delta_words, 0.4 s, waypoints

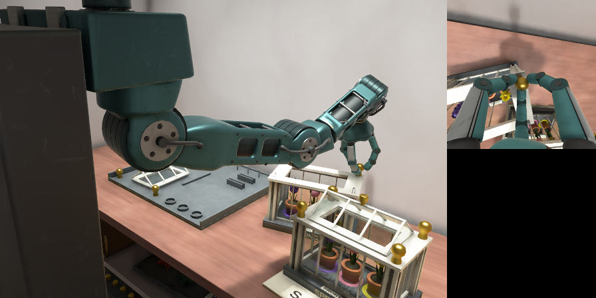R 391 390 961, 28 96 5, 42 -7 -91, 20, tips 0 -18 152, 17 10 152, -15 9 152. Base. Camera 573, 1 34 94, 100 -2 0

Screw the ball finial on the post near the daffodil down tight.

R away 1 cw 46 close 15t500506498i492495496m506496497 B500500500
